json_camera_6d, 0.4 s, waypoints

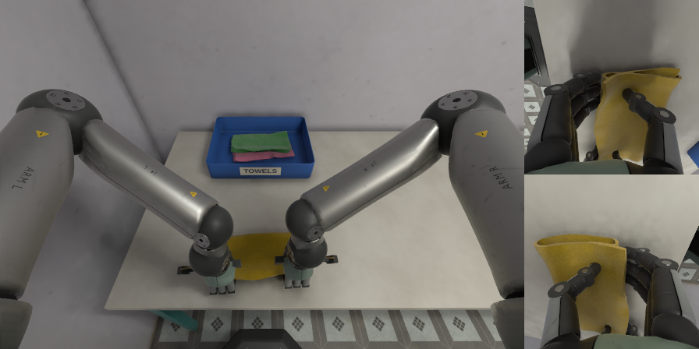R 87 270 624, -1 53 85, 7 84 -53, 30, tips 0 -25 145, 23 23 146, 0 23 147, -23 23 146. L -106 280 615, -2 53 85, -7 -85 53, 32, tips 0 25 144, 23 -24 146, 0 -25 146, -23 -24 146. Base. Head 0 48. Camera 667, 0 -67 -74
{"right": {"position": [0.087, 0.270, 0.624], "rotation": [0.997, -0.053, 0.047, 0.070, 0.845, -0.531], "gripper": 0.030, "thumb": [0.000, -0.025, 0.145], "index": [0.023, 0.023, 0.146], "middle": [0.000, 0.023, 0.147], "ring": [-0.023, 0.023, 0.146]}, "left": {"position": [-0.106, 0.280, 0.615], "rotation": [-0.998, 0.048, -0.048, -0.066, -0.848, 0.526], "gripper": 0.032, "thumb": [0.000, 0.025, 0.144], "index": [0.023, -0.024, 0.146], "middle": [0.000, -0.025, 0.146], "ring": [-0.023, -0.024, 0.146]}, "base": [0.000, 0.000, 0.000], "head": [-0.002, 0.837]}

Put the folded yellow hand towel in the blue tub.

{"right": {"position": [0.087, 0.267, 0.626], "rotation": [0.997, -0.055, 0.046, 0.071, 0.858, -0.508], "gripper": 0.012, "thumb": [0.000, -0.012, 0.141], "index": [0.023, 0.016, 0.145], "middle": [0.000, 0.016, 0.145], "ring": [-0.023, 0.016, 0.145]}, "left": {"position": [-0.106, 0.277, 0.618], "rotation": [-0.998, 0.050, -0.046, -0.067, -0.862, 0.503], "gripper": 0.001, "thumb": [0.000, 0.013, 0.141], "index": [0.023, -0.016, 0.145], "middle": [0.000, -0.016, 0.145], "ring": [-0.023, -0.016, 0.145]}, "base": [0.000, 0.000, 0.000], "head": [-0.002, 0.837]}
